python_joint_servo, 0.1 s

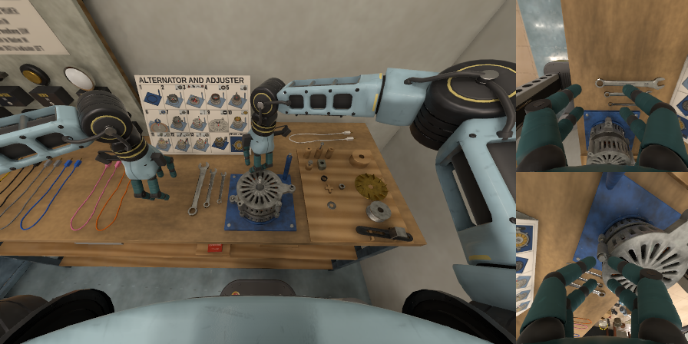R joints 103 15 -111 84 -67 68 37, 473 10 134, -7 15 -99, -90 -43 0, 15, tips 19 -15 131, 19 16 131, -19 15 131, -19 -15 131. L joints 108 73 -108 128 -86 86 54, 379 260 164, 1 0 -100, 100 0 1, 55, tips 19 35 132, 19 -36 131, -19 -35 131, -19 35 131. Torso joints 740. Base. Head 0 54. Camera 127 2 578, 58 0 -81, 0 -100 0
right.servo_j([1.800, 0.255, -1.938, 1.467, -1.170, 1.190, 0.647])
right.gripper.move(0.015)
right.move_thumb(0.019, -0.015, 0.131)
right.move_index(0.019, 0.016, 0.131)
right.move_middle(-0.019, 0.015, 0.131)
right.move_ring(-0.019, -0.015, 0.131)
left.servo_j([1.889, 1.268, -1.879, 2.234, -1.506, 1.506, 0.947])
left.gripper.move(0.055)
left.move_thumb(0.019, 0.035, 0.132)
left.move_index(0.019, -0.036, 0.131)
left.move_middle(-0.019, -0.035, 0.131)
left.move_ring(-0.019, 0.035, 0.131)
torso.move(0.740)
base.move(0.000, 0.000, 0.000)
head.move(0.001, 0.950)

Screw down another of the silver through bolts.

right.servo_j([1.748, 0.228, -1.882, 1.397, -1.170, 1.334, -0.022])
right.move_index(0.019, 0.015, 0.131)
right.move_ring(-0.019, -0.014, 0.131)
left.servo_j([1.890, 1.268, -1.878, 2.234, -1.505, 1.507, 0.947])
left.move_thumb(0.019, 0.036, 0.131)
left.move_index(0.019, -0.035, 0.131)
left.move_ring(-0.019, 0.034, 0.131)
head.move(0.000, 0.950)
